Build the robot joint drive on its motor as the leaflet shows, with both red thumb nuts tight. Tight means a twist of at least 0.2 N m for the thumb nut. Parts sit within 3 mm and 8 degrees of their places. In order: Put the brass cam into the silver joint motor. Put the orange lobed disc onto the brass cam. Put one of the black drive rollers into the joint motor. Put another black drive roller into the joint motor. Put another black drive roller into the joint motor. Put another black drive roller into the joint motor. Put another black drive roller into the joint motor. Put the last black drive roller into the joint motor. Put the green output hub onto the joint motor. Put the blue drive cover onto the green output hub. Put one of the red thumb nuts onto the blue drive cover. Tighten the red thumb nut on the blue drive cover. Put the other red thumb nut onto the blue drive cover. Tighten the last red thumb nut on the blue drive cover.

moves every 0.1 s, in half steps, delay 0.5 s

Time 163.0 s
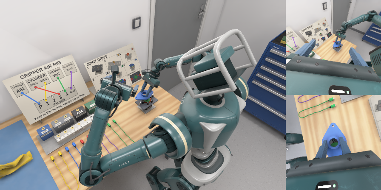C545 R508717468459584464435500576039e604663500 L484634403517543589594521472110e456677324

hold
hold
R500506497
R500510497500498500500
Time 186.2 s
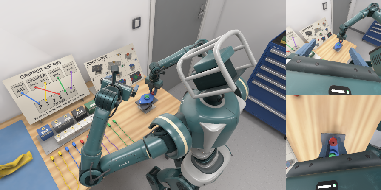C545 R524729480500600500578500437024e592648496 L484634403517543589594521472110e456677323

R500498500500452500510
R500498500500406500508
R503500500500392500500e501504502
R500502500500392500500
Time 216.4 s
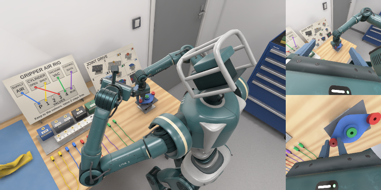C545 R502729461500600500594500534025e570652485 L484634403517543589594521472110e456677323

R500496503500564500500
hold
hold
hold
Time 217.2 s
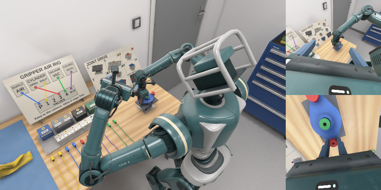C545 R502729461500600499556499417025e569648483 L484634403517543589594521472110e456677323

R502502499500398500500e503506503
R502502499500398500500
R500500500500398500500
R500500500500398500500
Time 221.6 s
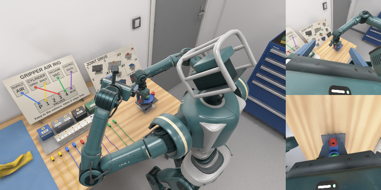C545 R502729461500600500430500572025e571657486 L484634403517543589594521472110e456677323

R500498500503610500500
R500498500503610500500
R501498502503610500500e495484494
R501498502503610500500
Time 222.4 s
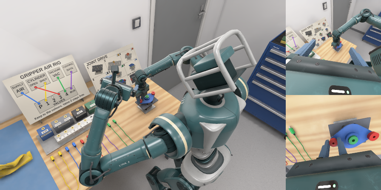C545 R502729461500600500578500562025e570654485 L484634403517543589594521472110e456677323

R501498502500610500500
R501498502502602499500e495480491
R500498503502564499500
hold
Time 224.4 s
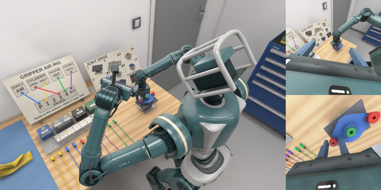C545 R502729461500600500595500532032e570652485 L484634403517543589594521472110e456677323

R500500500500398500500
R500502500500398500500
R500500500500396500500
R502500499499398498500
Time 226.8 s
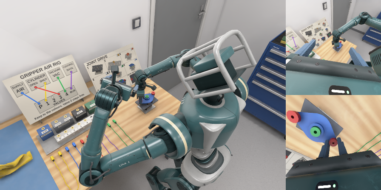C545 R502729461500600500493500400025e571660487 L484634403517543589594521472110e456677323

R500500500501610502500
R500500500503608500500e497486497
R500500500500608500500
R500500500500610500500
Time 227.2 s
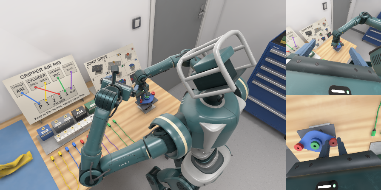C545 R502729461500600500421500438025e571659487 L484634403517543589594521472110e456677323

R500500500500610500500
R500500500500610500500
R500500500502610499500
R500500500503610500500
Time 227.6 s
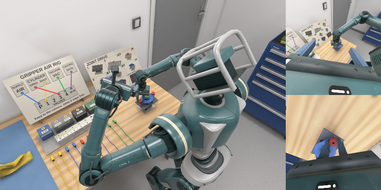C545 R502729461500600500401500516025e571658486 L484634403517543589594521472110e456677323

R500500500501610502500
R500500500501610502500e497488497
R500500500501610502500
R500500500502610499500
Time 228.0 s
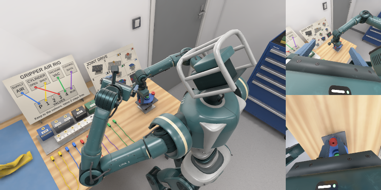C545 R502729461500600500446500584025e571657486 L484634403517543589594521472110e456677323

R500498500502610499500
R500498500503610500500
R500498503503610500500e495484494
R500498503500610500500
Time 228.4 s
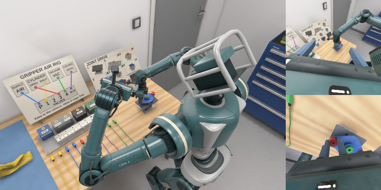C545 R502729461500600500526500596025e571655486 L484634403517543589594521472110e456677323

R500498503500610500500
R500498503503610500500
R500498503503610500500
R500498503500610500500
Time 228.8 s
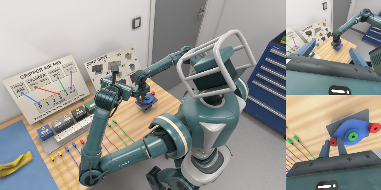C545 R502729461500600500589500545025e570653485 L484634403517543589594521472110e456677323

R500498503500602500500
R500498503500564500500
R501498502502524499500
hold
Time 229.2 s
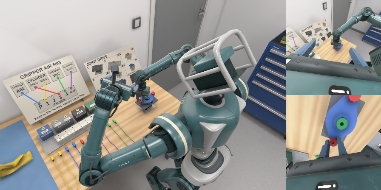C545 R502729461500600500597500474025e569651484 L484634403516543589594521472110e456677323

hold
R501498502500456500510
R501498502500412500507e503504503
R500498500500398500500
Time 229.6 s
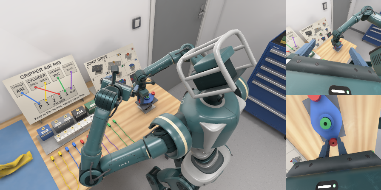C545 R502729461500600499557500418025e569649484 L484634403517543589594521472110e456677323

R499500498500396500500
R500502500499396498500
R500502500500398500500
R500500500500398500500
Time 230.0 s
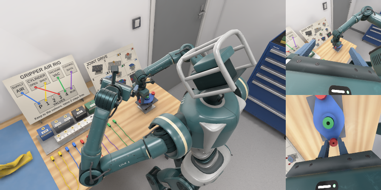C545 R502729461500600500573500432032e569649484 L484634403517543589594521472110e456677323

R502500499500398500500
R500500500500398500500
R500500500499398498500
R500500500499398498500
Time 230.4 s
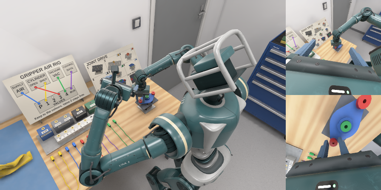C545 R502729461500600500600500504031e570651485 L484634403517543589594521472110e456677324

R500500500500398500500
R499500498500396500500
R499500498500398500500e500502500
R500500500499398498500
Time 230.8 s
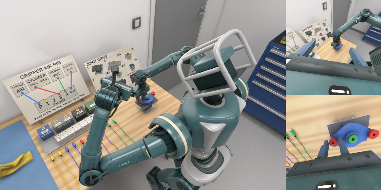C545 R502729461500600500568500573031e570654485 L484634403517543589594521472110e456677324

R500500500499398498500
R500500500498398501500
R500502500498398501500
R500500500500396500500
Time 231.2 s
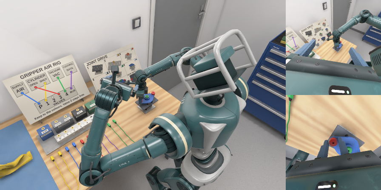C545 R502729461500600500507500600031e571656486 L484634403517543589594521472110e456677324

R500500500500396500500
R500500500499398498500
R500500500499398498500
R500500500500398500500e500500500
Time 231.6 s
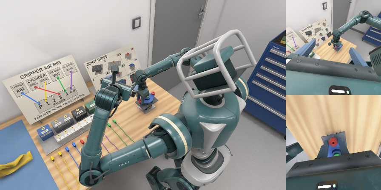C545 R502729461500600500428500569031e571657486 L484634403517543589594521472110e456677323

R500500500500398500500
R500500500500398500500
R500500500500398500500
R500500500500398500500
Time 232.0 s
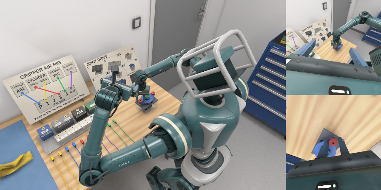C545 R502729461500600500400500508031e571659487 L484634403517543589594521472110e456677323

R500500500499398498500
R500500500499398498500
R502500499500412500468
R502500499500486500500
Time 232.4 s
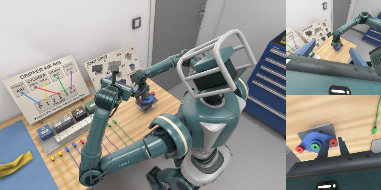C545 R502729461500600500430500428031e571659487 L484634403516543589594521472110e456677323

R500500500500566500500e499492498
R500500500500600500500
R500500500500608500500
R500500500502608499500
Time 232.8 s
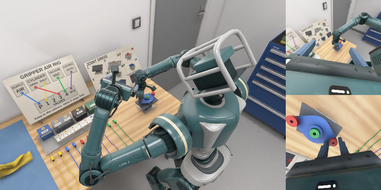C545 R502729461500600500491500400031e571661487 L484634403517543589594521472110e456677324

R500500500502608499500
R500500500503608500500
R500500500503608500500
R500500500502608499500e497488497
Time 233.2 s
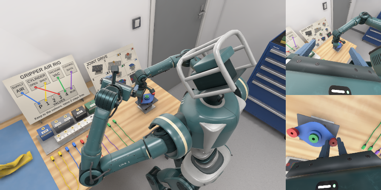C545 R502729461500600500455500411024e571660487 L484634403517543589594521472110e456677323

R500500500500608500500
R500500500500608500500
R500500500502608499500
R500500500502608499500
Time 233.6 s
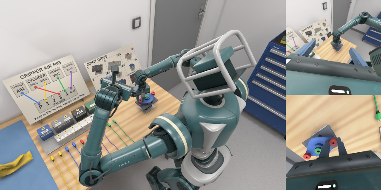C545 R502729461500600500404500472024e571659487 L484634403517543589594521472110e456677323

R500500500501608502500
R500500500501608502500
R501500502502608499500
R501500502502608499500e496486495
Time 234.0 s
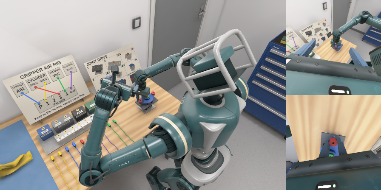C545 R502729461500600499414500551024e571658486 L484634403516543589594521472110e456677324

R501500502503608500500
R500500500503608500500
R500498500502608499500
R500498500502608499500
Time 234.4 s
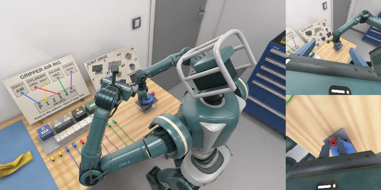C545 R502729461500600499479500598024e571657486 L484634403517543589594521472110e456677324

R501498502503600500500
R500498500502562499500
R500498500502522499500
hold
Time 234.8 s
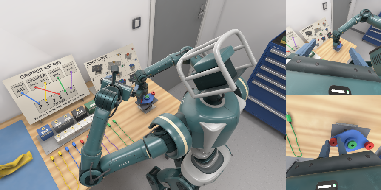C545 R502729461500600500557501582024e570654486 L484634403516543589594521472110e456677324

hold
hold
hold
hold
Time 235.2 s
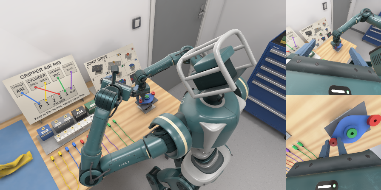C545 R502729461500600500593500537024e570653485 L484634403517543589594521472110e456677324

R500496500
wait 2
R500496500500540500500
R500496500500578500500
R500496500500590500500e498482494
R500496500500590500500
R500496500503592500500
R500496500503586500500
R500496500500552500500
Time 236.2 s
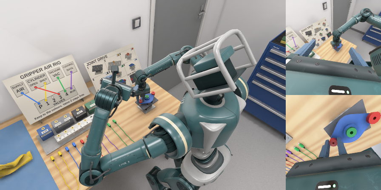C545 R502729461500600500597500525024e570653485 L484634403517543589594521472110e456677324

R500496500500518500500
hold
hold
R500496500500456500510
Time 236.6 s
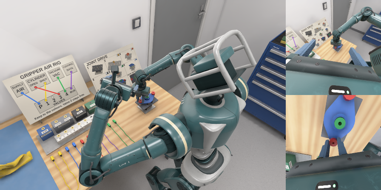C545 R502729461500600500594500466024e569650484 L484634403517543589594521472110e456677323

R500496500500412500508
R501498502499398498500
R502502499499396498500
R500502500500394500500
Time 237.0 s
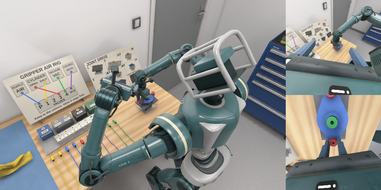C545 R502729461500600500578500438024e569649484 L484634403517543589594521472110e456677323

R502502499500408500468
R500502500500472500500
R500500500500540500500
R500500500500570500500
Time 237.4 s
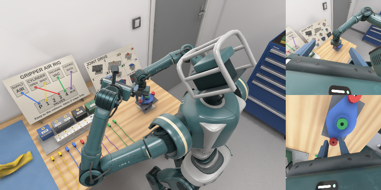C545 R502728461500600500599500485032e570651484 L484634403517543589594521472110e456677323

R500500500500572500500
R500500500500546500500
hold
hold
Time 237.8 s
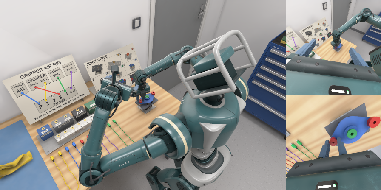C545 R502729461500600500592500539025e570653485 L484634403517543589594521472110e456677323

hold
hold
hold
R500502500
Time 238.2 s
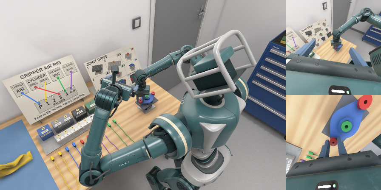C545 R502729461500600500600500496024e570652485 L484634403517543589594521472110e456677323

hold
hold
R501502502500502500510
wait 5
R499478498
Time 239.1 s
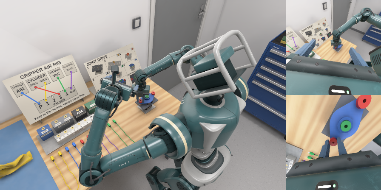C545 R502729461500600500600500494025e570652485 L484634403516543589594521472110e456677323

R500454500501498502500e507468499
R507438499506492500500
R514434498510484499540
R523444496513476499540
R527456495516472500540
R527462495517470501540
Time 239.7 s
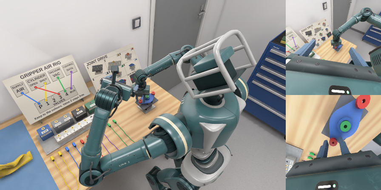C545 R502727461500600500600500494034e570651485 L484634403517543589594521472110e456677323

R527464495517468504536
R527464495517468504500
R527462495517470504500
R526462493515470505500
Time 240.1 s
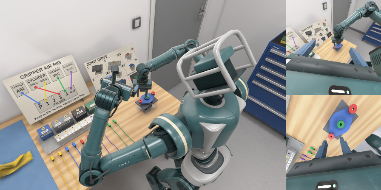C545 R505714461499600507600500505045e573641484 L484634403517543589594521472110e456677323

R524464495515470505500
R519472494512476505500
R513480497507484505500
R507490499504492502500
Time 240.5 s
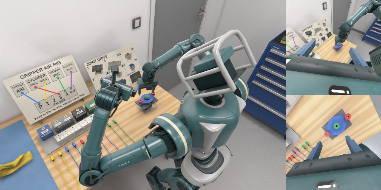C545 R511706459494598519596500529081e578633484 L484634403517543589594521472110e456677323

hold
hold
R502510511496496498460
R505522524490490495460
